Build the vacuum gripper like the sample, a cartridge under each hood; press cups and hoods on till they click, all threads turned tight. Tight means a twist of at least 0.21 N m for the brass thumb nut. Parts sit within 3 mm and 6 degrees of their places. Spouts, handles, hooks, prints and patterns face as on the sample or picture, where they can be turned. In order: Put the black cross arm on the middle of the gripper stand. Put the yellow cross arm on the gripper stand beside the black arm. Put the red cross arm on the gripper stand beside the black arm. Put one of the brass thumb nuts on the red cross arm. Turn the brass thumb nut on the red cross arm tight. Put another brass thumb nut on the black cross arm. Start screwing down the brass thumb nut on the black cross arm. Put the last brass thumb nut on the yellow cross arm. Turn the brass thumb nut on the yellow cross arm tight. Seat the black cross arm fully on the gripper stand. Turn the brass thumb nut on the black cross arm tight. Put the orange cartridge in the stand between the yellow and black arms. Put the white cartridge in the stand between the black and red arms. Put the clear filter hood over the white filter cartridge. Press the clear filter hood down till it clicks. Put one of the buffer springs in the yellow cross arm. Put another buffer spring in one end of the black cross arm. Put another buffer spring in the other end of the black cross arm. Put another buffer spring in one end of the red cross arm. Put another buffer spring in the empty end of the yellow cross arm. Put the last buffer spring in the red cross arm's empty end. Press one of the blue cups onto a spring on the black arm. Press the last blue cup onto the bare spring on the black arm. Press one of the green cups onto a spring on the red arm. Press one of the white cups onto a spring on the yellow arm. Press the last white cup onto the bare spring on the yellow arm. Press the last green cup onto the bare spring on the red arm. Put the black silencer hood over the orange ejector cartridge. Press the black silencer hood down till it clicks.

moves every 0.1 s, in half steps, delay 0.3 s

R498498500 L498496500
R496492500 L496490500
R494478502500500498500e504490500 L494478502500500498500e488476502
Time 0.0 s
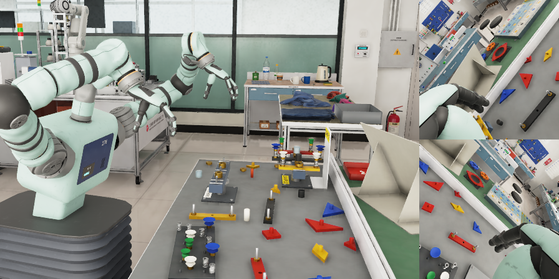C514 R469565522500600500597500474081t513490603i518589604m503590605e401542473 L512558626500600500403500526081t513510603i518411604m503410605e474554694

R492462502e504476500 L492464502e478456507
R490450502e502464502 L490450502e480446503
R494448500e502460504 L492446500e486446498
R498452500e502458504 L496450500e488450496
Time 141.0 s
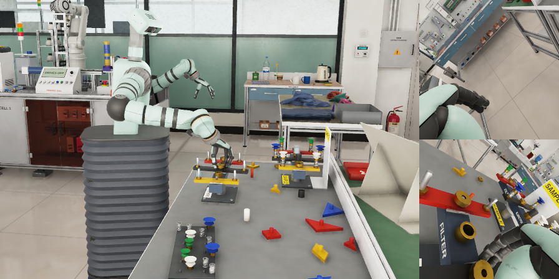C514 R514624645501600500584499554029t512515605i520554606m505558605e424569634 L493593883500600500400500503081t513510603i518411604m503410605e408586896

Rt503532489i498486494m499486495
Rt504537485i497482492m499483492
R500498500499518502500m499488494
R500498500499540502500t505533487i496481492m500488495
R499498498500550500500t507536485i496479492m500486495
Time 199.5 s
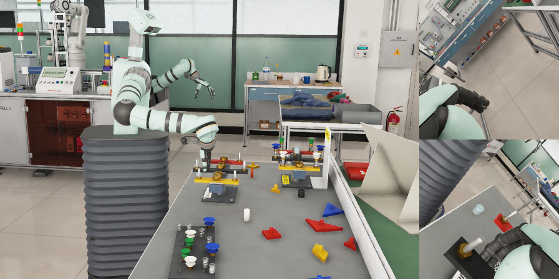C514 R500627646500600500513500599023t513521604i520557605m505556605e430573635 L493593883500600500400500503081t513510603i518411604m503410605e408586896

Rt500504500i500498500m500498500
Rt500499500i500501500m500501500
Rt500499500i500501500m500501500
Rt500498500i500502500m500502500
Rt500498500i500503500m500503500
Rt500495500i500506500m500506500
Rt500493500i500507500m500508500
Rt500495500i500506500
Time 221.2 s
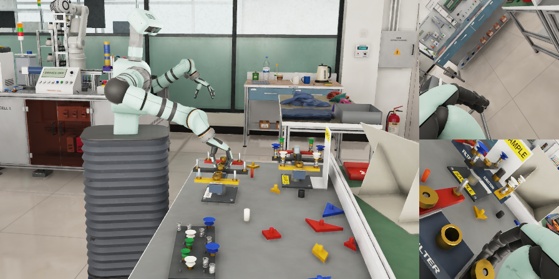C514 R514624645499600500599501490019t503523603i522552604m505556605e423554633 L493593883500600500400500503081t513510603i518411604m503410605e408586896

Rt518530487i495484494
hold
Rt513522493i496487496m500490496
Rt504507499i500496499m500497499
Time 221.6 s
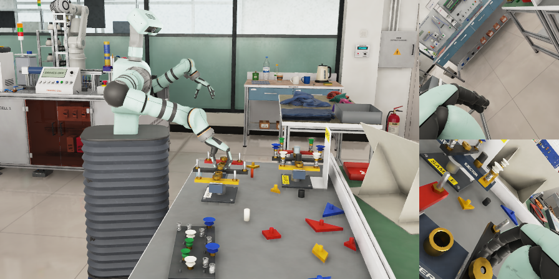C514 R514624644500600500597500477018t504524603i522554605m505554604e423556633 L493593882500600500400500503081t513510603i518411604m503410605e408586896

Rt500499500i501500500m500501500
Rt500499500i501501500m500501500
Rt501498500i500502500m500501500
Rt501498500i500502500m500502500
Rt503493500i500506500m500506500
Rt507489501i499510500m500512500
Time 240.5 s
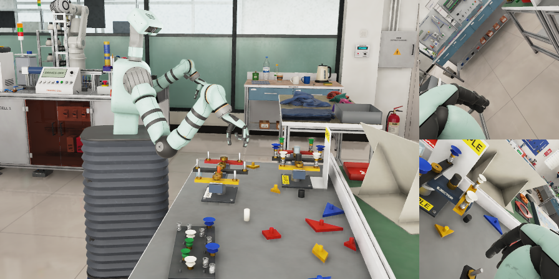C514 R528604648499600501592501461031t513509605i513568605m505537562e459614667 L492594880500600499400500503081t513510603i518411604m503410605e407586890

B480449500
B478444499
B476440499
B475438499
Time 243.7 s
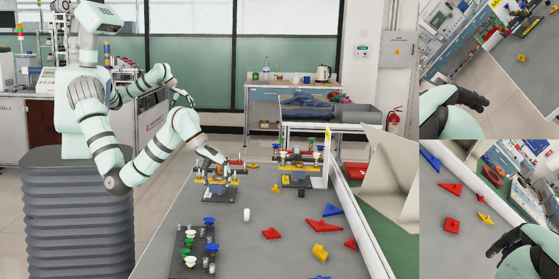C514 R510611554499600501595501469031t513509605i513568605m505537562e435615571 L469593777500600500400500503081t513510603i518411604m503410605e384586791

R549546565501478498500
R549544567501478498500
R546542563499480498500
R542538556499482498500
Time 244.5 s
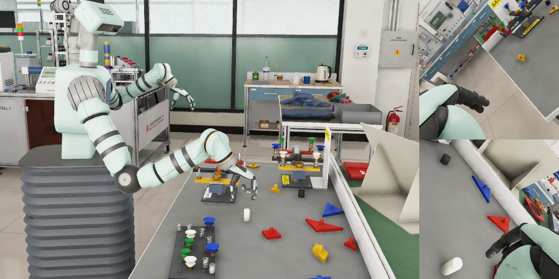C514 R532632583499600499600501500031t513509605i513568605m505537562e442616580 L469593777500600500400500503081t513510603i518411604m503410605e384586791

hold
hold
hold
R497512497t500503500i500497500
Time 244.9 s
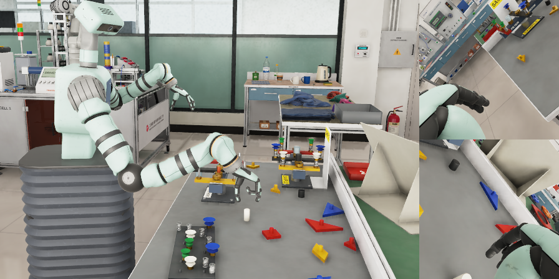C514 R535634587500600500600500505031t513509605i513568605m505537562e443615581 L469593777500600500400500503081t513510603i518411604m503410605e384586791

R494526495t500505500i500495500
R495530497
R498530499t499504500i499495500
R498528499501500502500t499504500i499496500
R498522499t500504500i500496500
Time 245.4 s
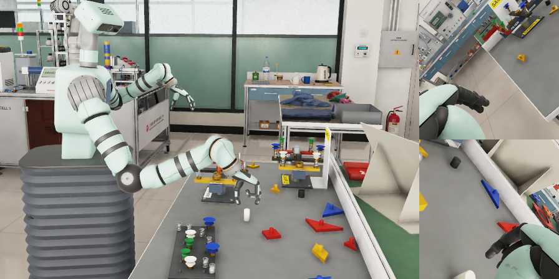C514 R534638586500600500600500504026t513512605i513565605m505537562e441616581 L469593777500600500400500503081t513510603i518411604m503410605e384586791

R498510499t500504500i500496500
Rt500505500i500496500
Rt500505500i500496500
Rt500505500i500496500
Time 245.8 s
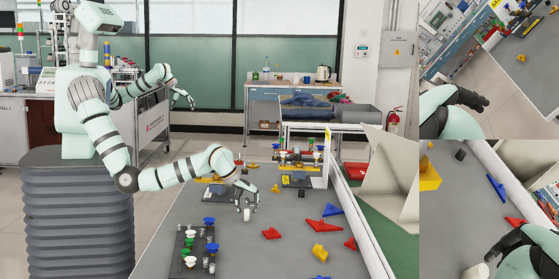C514 R534644586499600500600501505020t513517605i513561605m505537562e440617581 L469593777500600500400500503081t513510603i518411604m503410605e384586791

R499498498t500505500i500496500
Rt500505500i500496500
Rt500505500i500496500
Rt500505500i501495500
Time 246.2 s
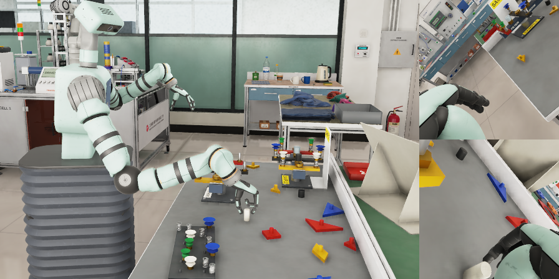C514 R534644586499600500600501505013t513521605i513557605m505537562e440617581 L469593777500600500400500503081t513510603i518411604m503410605e384586791

Rt500501499i500499500
R498494499t500505498i501496498
R498478499t500510497i501491497m500500498
R498456501t501513496i502488496m500500497
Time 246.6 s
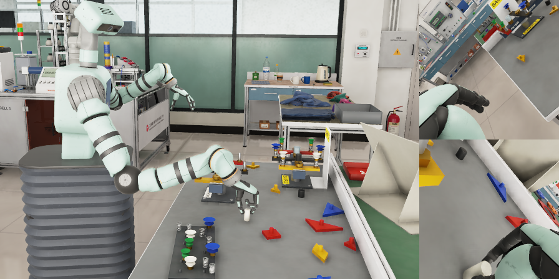C514 R534644586499600500600501505007t513526605i513553606m505537562e440617581 L469593777500600500400500503081t513510603i518411604m503410605e384586791

R492428507
R482408516m500500497
R470406532499500498500m500500497
R458416546e510506533
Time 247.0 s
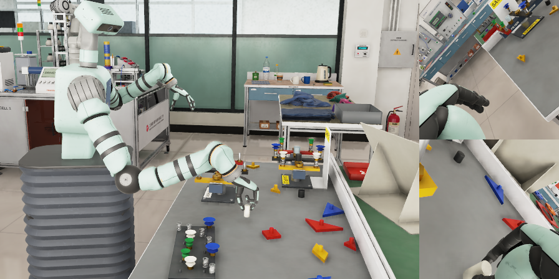C514 R534638586499600500600501504005t513527604i513552605m505537560e442616581 L469593777500600500400500503081t513510603i518411604m503410605e384586791

R449430559m500500497
R447440572
R449452580
R451462588m500500498e503504545
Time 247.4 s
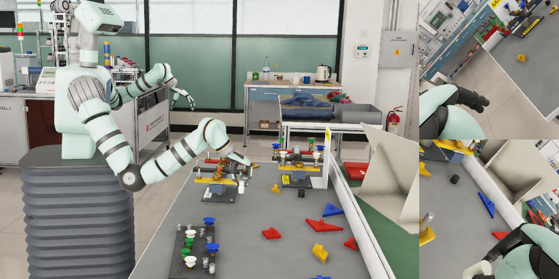C514 R527619595501600500600499504005t513527604i513552605m506537557e444617587 L469593777500600500400500503081t513510603i518411604m503410605e384586792

R457472592e504500528
R462480597502500499500e509496516
R472486600t502511497m500501498e519490507
R479494604e525484513
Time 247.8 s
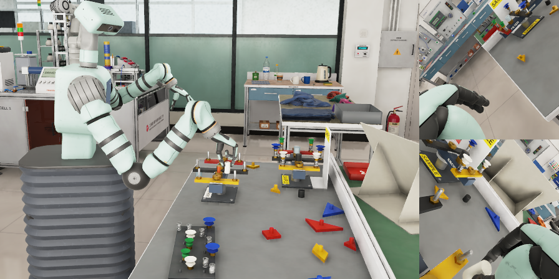C514 R516610613501600499600499504005t513527604i513552605m506537554e444618597 L469593778500600500400500503081t513510603i518411604m503410605e384586791

R490502605e530480518
R500508602e531480528
R513514598e537474524
R521520590e540468515
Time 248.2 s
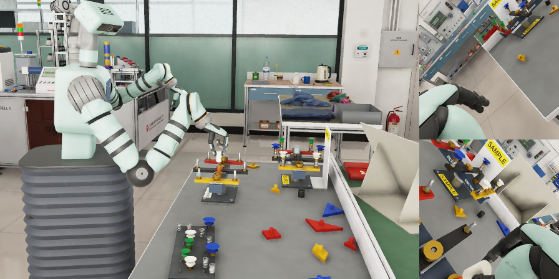C514 R511608635501600500600499504006t513527604i513552605m506538552e449615600 L469593778500600500400500503081t513510603i518411604m503410605e384586791

R518522561502500499500e530476508
R512518534e514488504
R504508513
R499500502
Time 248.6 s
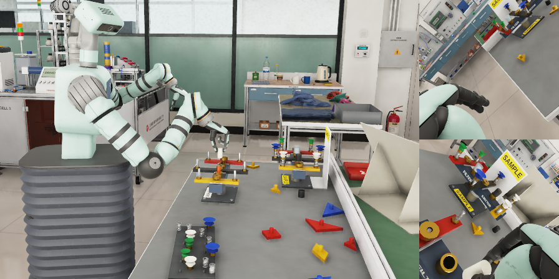C514 R514612656501600499600499504006t513527604i513552605m506538552e456610604 L469593778500600500400500503081t513510603i518411604m503410605e384586792

hold
hold
R499498498
hold
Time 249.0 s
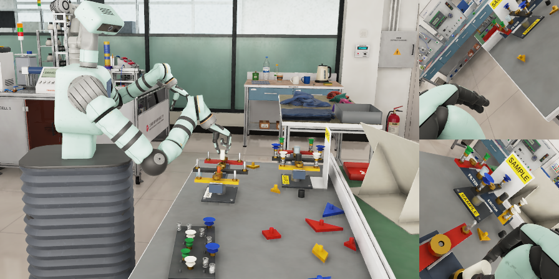C514 R515614659501600500600499504006t513527604i513552605m506538552e457609605 L469593778500600500400500503081t513510603i518411604m503410605e384586791

R499498496
R498502494
R498506494
R499508496
R499508498
R498508499
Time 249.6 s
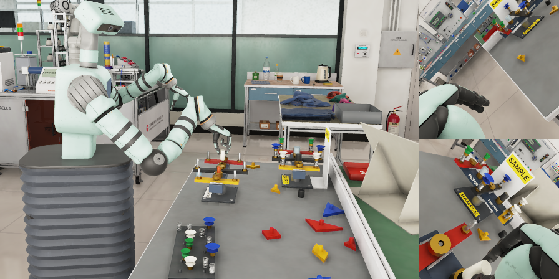C514 R516615659501600500600499504006t513527604i513552605m506538552e457610604 L469593778500600500400500503081t513510603i518411604m503410605e384586791

R498508499
R498508499
R497508497
R499508496
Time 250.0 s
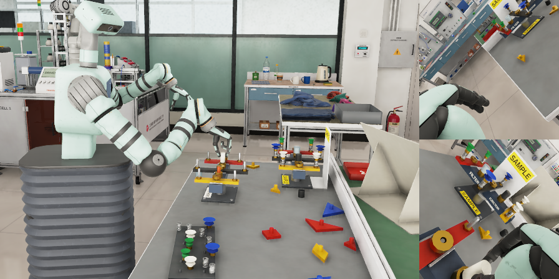C514 R516617658501600500600499504006t513527604i513552605m506538552e456610603 L469593778500600500400500503081t513510603i518411604m503410605e384586791

R499506498
R499506498
R498508499
R498506499
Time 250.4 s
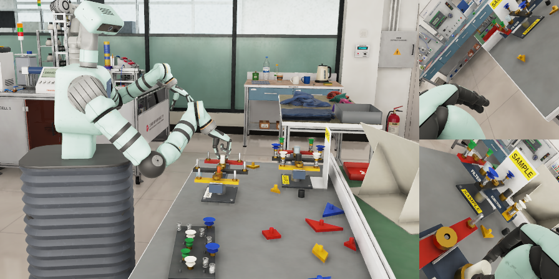C514 R516620658501600500600499504006t513527604i513552605m506538552e456611602 L469593778500600500400500503081t513510603i518411604m503410605e384586791

R499504496
R499500496
hold
hold
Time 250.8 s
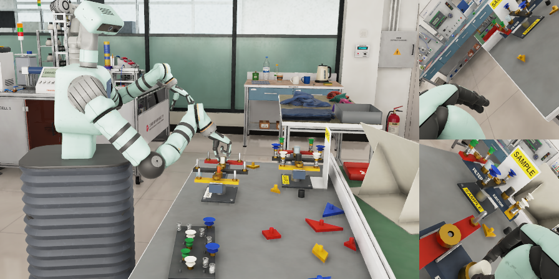C514 R516622658501600500600499504006t513527604i513552605m506538552e455611601 L469593778500600500400500503081t513510603i518411604m503410605e384586791

hold
hold
hold
hold
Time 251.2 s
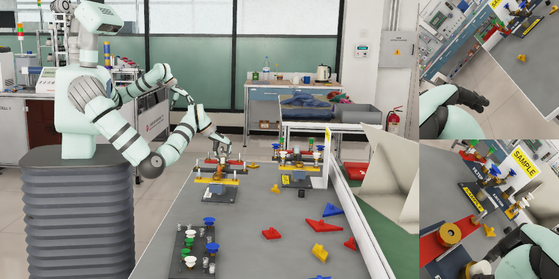C514 R516622658501600500600499504007t514526605i513553605m506538552e455611601 L469593778500600500400500503081t513510603i518411604m503410605e384586791

hold
Rt501506498i501495498
Rt500501500i500499500
Rt500499500i500501500
Rt500498500i500502500
Rt500498500i500502500
Rt500497500i500503500
Rt500491500i500509500m500499504
R497496497t500486500i500514500m500498506
Rt499483500i499517500m500499507
Ri499512500m500499506
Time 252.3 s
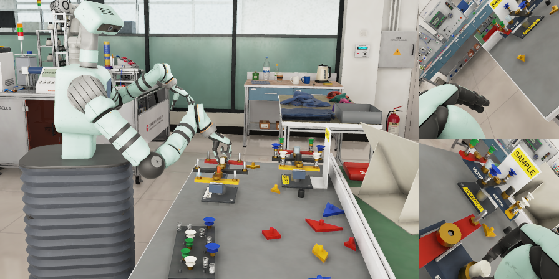C514 R516622658501600500600499504013t513522605i513557605m506538553e455611601 L469593778500600500400500503081t513510603i518411604m503410605e384586791

Rm500500504
Rm500500503
hold
hold
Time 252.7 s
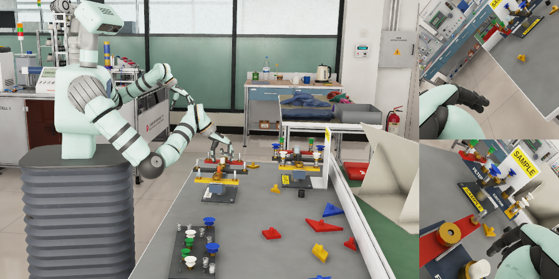C514 R516622658501600500600499504035t512507605i513573605m506536560e455611601 L469593778500600500400500503081t513510603i518411604m503410605e384586791

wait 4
R499486498
R499466498
R492446509500492500500
R481428527500478500500e523480527
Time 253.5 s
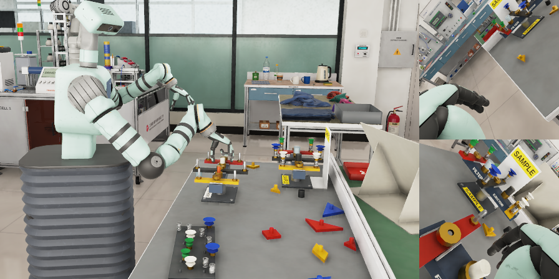C514 R516622658501600500600499504037t512505605i512574605m506536562e455611601 L469593778500600500400500503081t513510603i518411604m503410605e384586791

R469442549500468500500e522478525
R456484570500466500500e520480511
R449522580501466502500e512488505
R449544580501464502500
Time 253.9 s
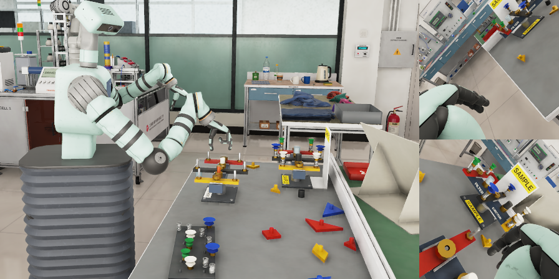C514 R512609664501600500598499518037t512505605i512574605m506536562e459608607 L469593778500600500400500503081t513510603i518411604m503410605e384586791

R452556575501464502500
R455564572501466502500e495504510
R456568570502466501500e509492502
R460572562502466501500e509492502
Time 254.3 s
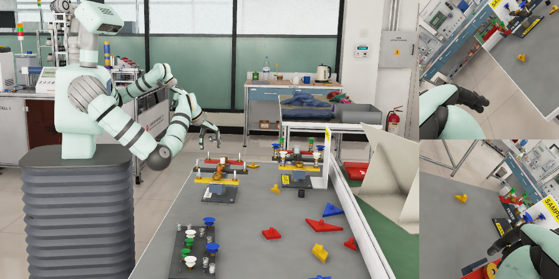C514 R503616680501600500591499541037t512505605i512574605m506536562e460606608 L469593778500600500400500503081t513510603i518411604m503410605e384586791

R468564547502472501500e500500506
R479546527502480501500
R489528512500488500500
hold
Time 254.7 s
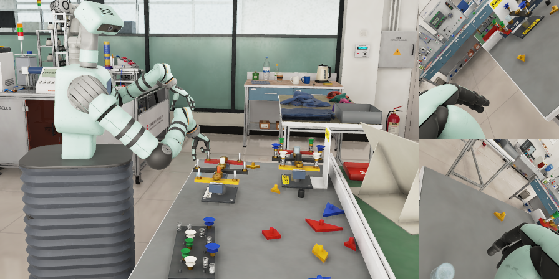C514 R493632696500600500577500564037t512505605i512574605m506536562e460606610 L469593778500600500400500503081t513510603i518411604m503410605e384586792

R499500498
hold
hold
R499510498t500505500i500494500
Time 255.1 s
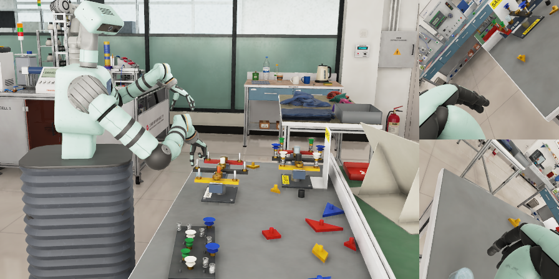C514 R492636698500600499573500568037t512505605i512574605m506536562e460606611 L469593778500600500400500503081t513510603i518411604m503410605e384586792

R499524498
R499532496502500499500
R497532497t500503500i500495500
R498526499t500503500i500495500
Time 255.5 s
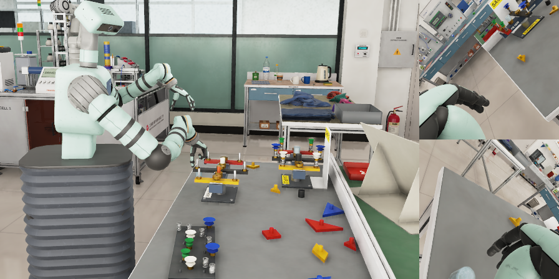C514 R492638698500600500574500568034t512507605i512571605m506536562e459607610 L469593778500600500400500503081t513510603i518411604m503410605e384586792

R499520498t500503500i500495500
R499510498t500504500i500495500
Rt500504500i500495500
Rt500504500i500495500
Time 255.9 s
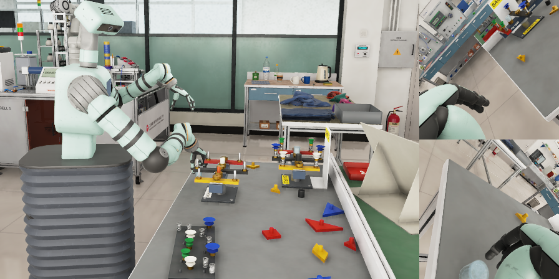C514 R492646698500600500574500568026t512511605i512564605m506536562e457609610 L469593778500600500400500503081t513510603i518411604m503410605e384586792

Rt500504500i500495500
Rt500505500i500495500
Rt500505500i500495500
Rt500505500i500495500
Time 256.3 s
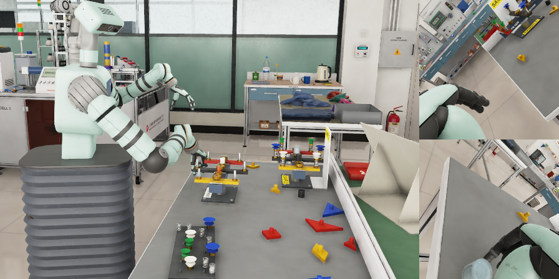C514 R492646698500600500574500568020t513515605i513559605m506536562e457609610 L469593778500600500400500503081t513510603i518411604m503410605e384586792

Rt500501500i500499500
Rt500505499i501495499m500500499
R498494499t501510498i502490497m500500497
R498480499t501513497i502488496
R499460496m500500497
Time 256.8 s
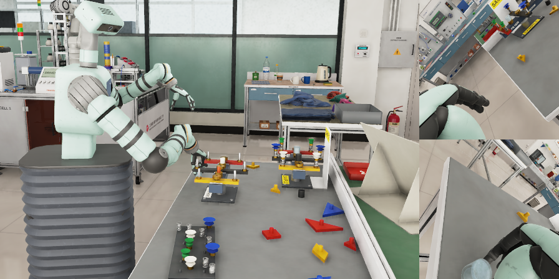C514 R492646698500600500574500568015t513518605i512556606m506536562e457609610 L469593778500600500400500503081t513510603i518411604m503410605e384586792

R500432494t501514496i502487496m500500497
R503410491
R509404481t501514496i502486496m500500497
R516404470t501514497e532466488
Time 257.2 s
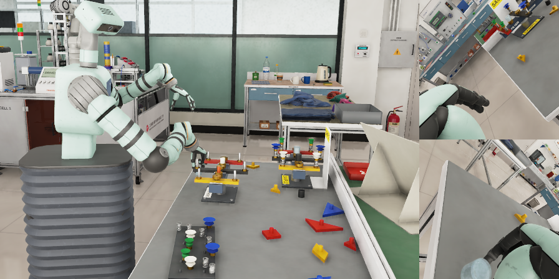C514 R492640698500600500574500568013t513520605i513554605m506536559e459607610 L469593778500600500400500503081t513510603i518411604m503410605e384586792

R524412455m500500497e532464476
R531422443e527466465
R538438432502500499500
R544452424m500501499
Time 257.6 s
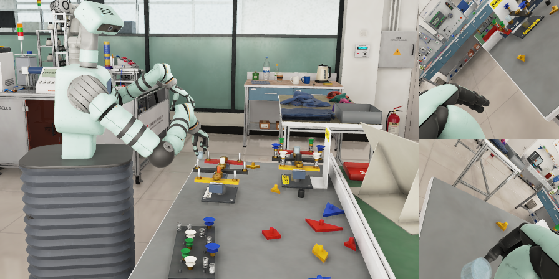C514 R495622694500600501573500568013t513520604i513555605m506536556e463603609 L469593778500600500400500503081t513510603i518411604m503410605e384586792

R546470417
R549484414
R549500419
R542512425499502498500
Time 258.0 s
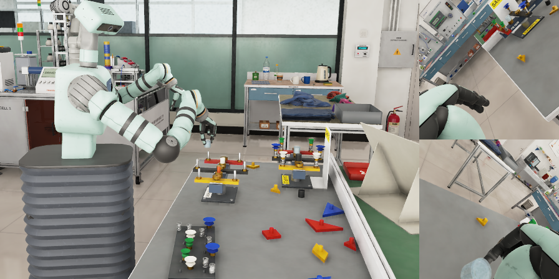C514 R503609680501600502573499568013t513520604i513554605m506537554e468596598 L469593778500600500400500503081t513510603i518411604m503410605e384586791

R528518448
R514518471
R504510486
R501502496
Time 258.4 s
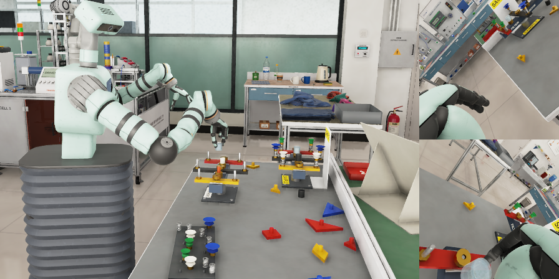C514 R515609661501600501574498567013t513520604i513554605m506537553e465595584 L469593778500600500400500503081t513510603i518411604m503410605e384586791

hold
hold
hold
R499500498499500502500
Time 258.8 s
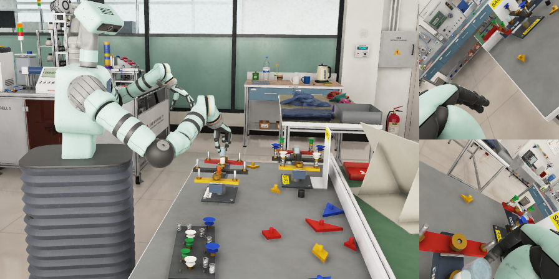C514 R516612659501600501574498567013t513520604i513554605m506537553e465596583 L469593778500600500400500503081t513510603i518411604m503410605e384586791

R502502499497500505500
R502504499497500505500
R500506500497500505500
R499508498
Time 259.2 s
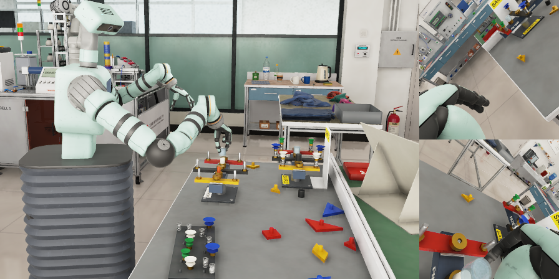C514 R516612659500600500574500567013t513520604i513554605m506537553e465596583 L469593778500600500400500503081t513510603i518411604m503410605e384586791

R498508499
R498506499
R498506499
R497508497
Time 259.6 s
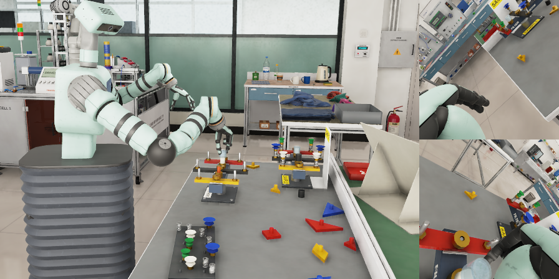C514 R517614659497600499574503567013t513520604i513554605m506537553e465595584 L469593778500600500400500503081t513510603i518411604m503410605e384586791

R499508496
R499508498
R498506499e493512506
R498506499
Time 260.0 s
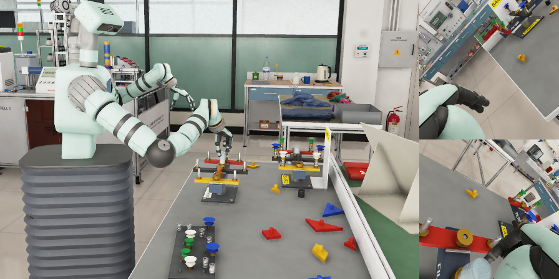C514 R517617659497600499574503567013t513520604i513554605m506537553e465596584 L469593778500600500400500503081t513510603i518411604m503410605e384586791

R498506499
R499506498
R499506496
Rt503514497m500501499
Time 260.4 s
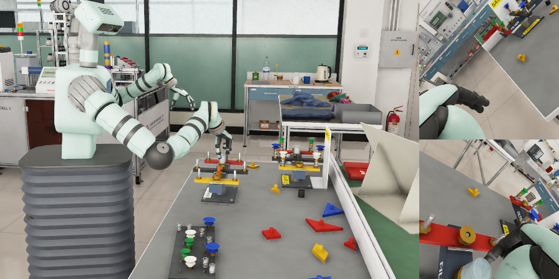C514 R517618659497600499574503567013t513520604i513554605m506537553e464598585 L469593778500600500400500503081t513510603i518411604m503410605e384586791

hold
hold
Rt500508498i501493498
R498498499t499500500i500501500m500499501
